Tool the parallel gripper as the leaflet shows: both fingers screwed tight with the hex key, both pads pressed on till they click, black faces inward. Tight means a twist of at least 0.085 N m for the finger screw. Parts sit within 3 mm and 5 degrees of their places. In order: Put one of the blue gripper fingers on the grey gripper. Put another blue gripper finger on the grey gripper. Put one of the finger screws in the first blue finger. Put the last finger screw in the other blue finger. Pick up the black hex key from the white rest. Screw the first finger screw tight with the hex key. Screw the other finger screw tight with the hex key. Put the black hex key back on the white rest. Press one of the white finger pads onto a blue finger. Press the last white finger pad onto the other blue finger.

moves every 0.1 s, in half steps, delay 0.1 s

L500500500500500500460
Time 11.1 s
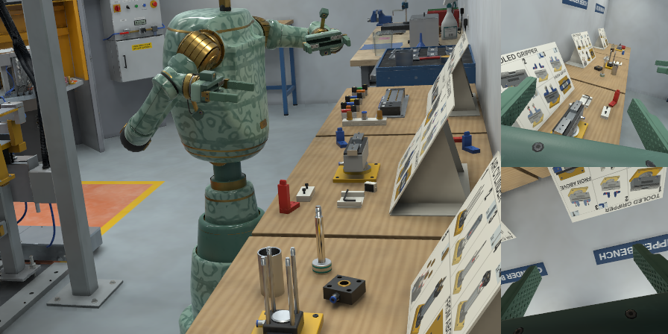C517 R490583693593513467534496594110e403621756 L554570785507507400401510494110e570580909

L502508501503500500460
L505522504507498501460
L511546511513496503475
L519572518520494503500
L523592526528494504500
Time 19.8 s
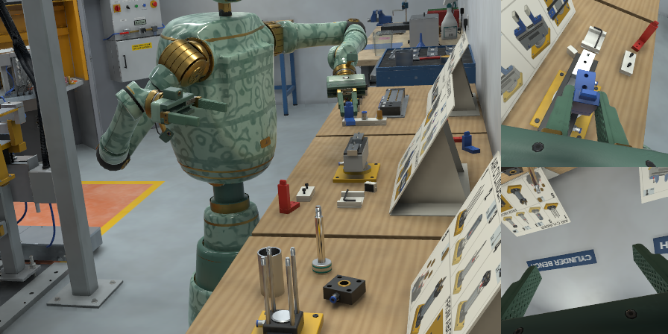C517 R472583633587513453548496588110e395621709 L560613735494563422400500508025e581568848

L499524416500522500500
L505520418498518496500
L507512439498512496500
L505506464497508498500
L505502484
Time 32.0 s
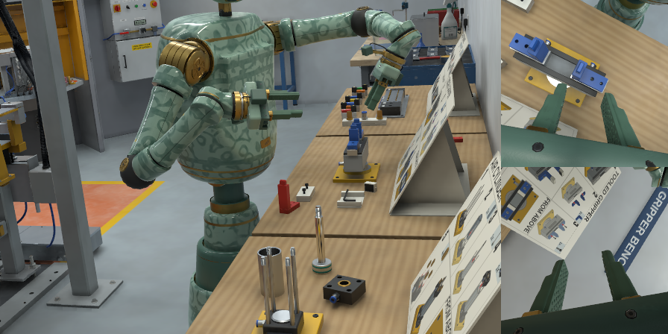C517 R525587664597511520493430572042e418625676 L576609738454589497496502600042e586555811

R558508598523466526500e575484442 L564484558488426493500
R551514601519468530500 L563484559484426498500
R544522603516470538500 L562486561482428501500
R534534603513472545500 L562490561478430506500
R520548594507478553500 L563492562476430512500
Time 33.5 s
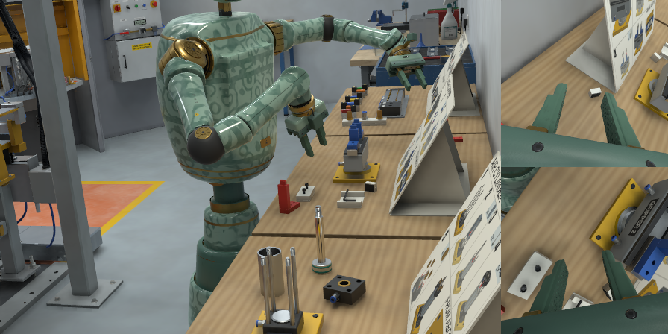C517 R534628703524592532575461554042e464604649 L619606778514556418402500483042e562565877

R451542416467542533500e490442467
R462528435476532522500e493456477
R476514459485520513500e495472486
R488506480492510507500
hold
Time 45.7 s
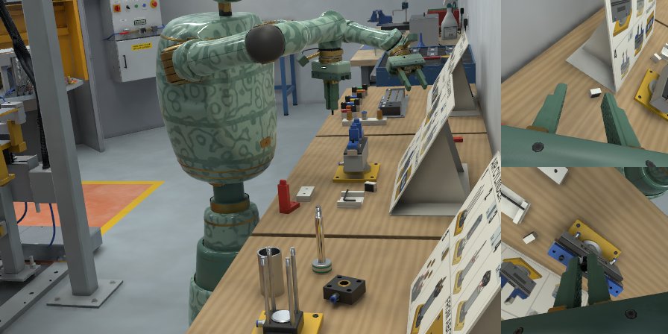C517 R549603720498600499439500579008e504549661 L619607778514556418402499482042e562565876

R568510578502450497500
R562534571502450497500
R553554562502450497500
R540568546501454498500
R526572528501462498500
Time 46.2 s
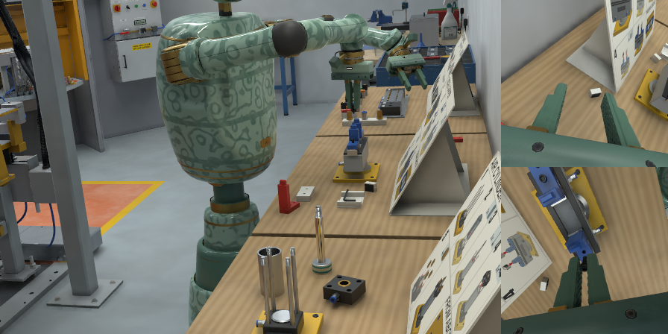C517 R565611739499600500410499543008e519550682 L619607779514556418402499482042e562565876

R513558513502472497500e512540514
R503536502502484497500e504530501
R500516500500494497500
hold
hold
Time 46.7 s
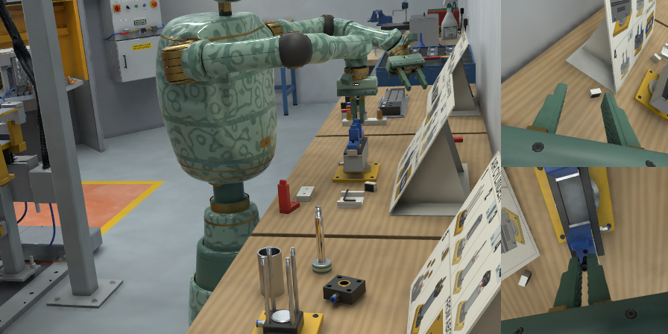C517 R568621742500600500403500526008e522558687 L619606778514556418402499482042e562565876

R498500499
hold
R497500498
R495502496
R495508496498500499500
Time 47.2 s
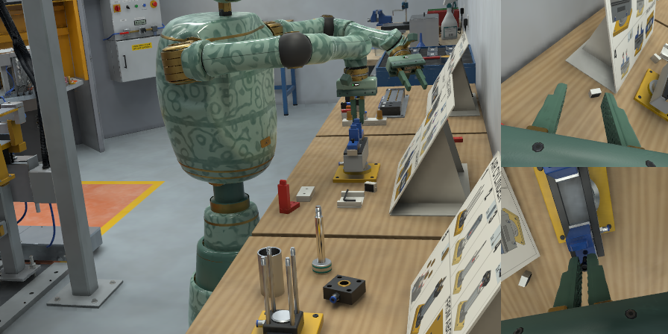C517 R568621741500600500403500526008e522558687 L619607778514556418402499482042e562565876

R496510495
R497510498497500500500
R498508499
hold
hold
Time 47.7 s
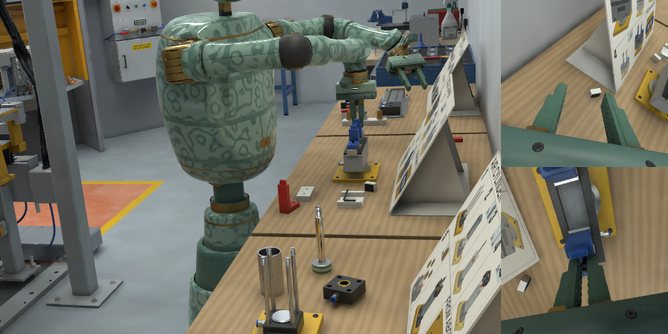C517 R567624740500600498403501526008e522559686 L619607779514556418402499482042e562565876

hold
hold
R497498500
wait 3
R498502499
R498506499
R499510502
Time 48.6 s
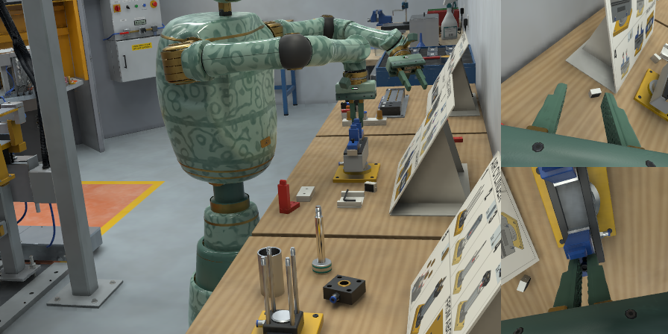C517 R567624740500600498403501526008e522559686 L619607778514556418402499482042e562565876

R499514502
R500512500
R500506500
R500506500
hold
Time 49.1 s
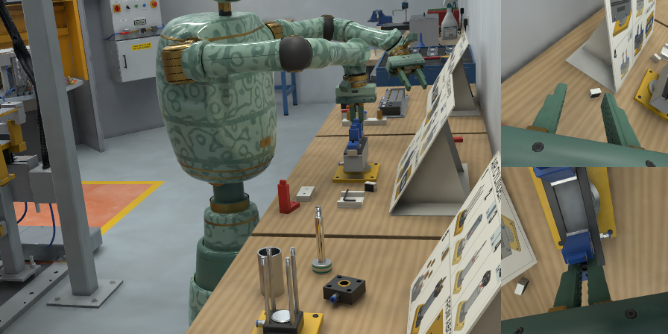C517 R567626741500600498403501526008e522560686 L619606779514556418402499482042e562565876

hold
hold
R498500499500500500534
R497498498
hold
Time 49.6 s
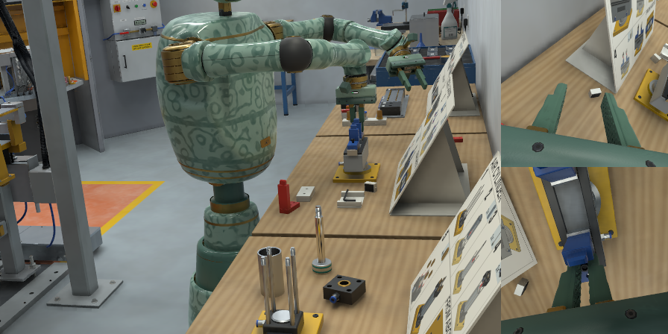C517 R567627740500600498403501526010e522560686 L619607778514556418402499482042e562565876

R498496499
R500490500
R500478500
R499460502
R498444499
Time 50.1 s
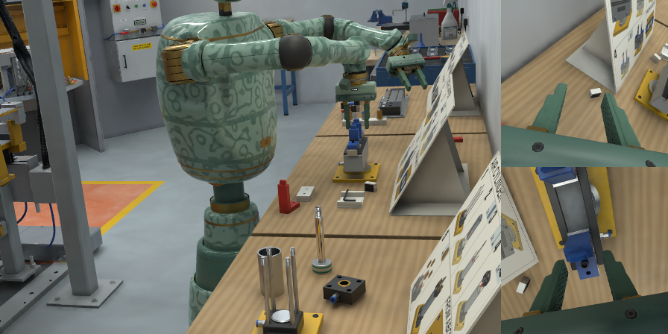C517 R567624740500600498403501526042e522559686 L619607778514556418402499482042e562565876

R496430492
R493424479
R486432453
R478450430502500501500
R476480410
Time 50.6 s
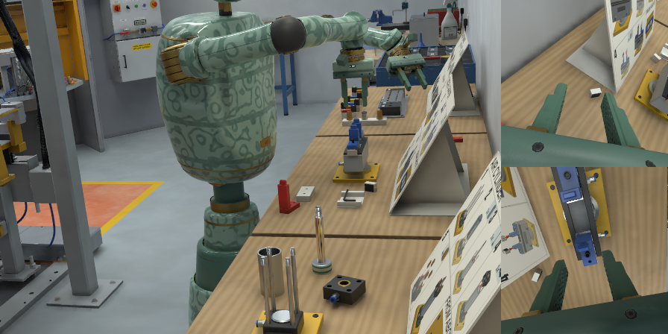C517 R565606733501600498403501526042e518548681 L619607779514556418402499482042e562565876

R473506401e453508423
R470526398
R472538399
R474546404
R473552408500500503500
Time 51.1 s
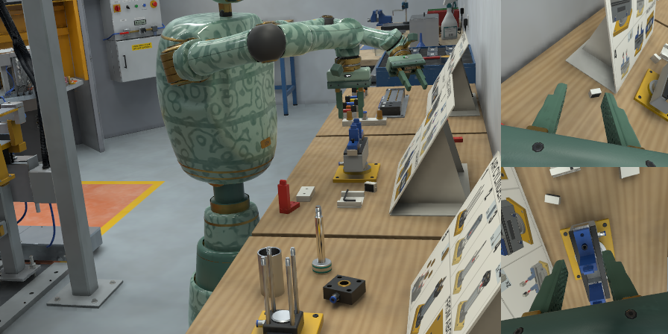C517 R558610707501600499403501526042e505549662 L619607778514556418402499482042e562565877

R474558409
R475562412
R475568415500500500500
R477570419
R480574428
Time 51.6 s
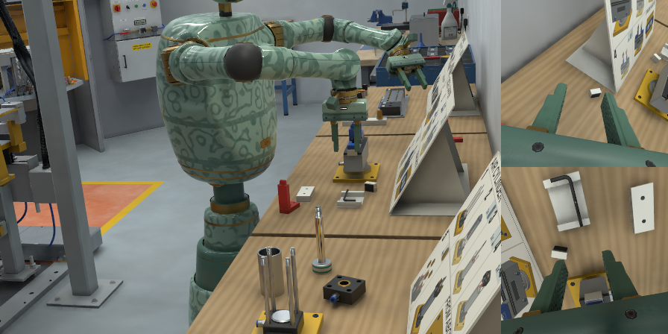C517 R552625686500600500403500526042e491557649 L619607778514556418402499482042e562565877

R483574441
R489558461
R493538479500500500500
R496518492
hold
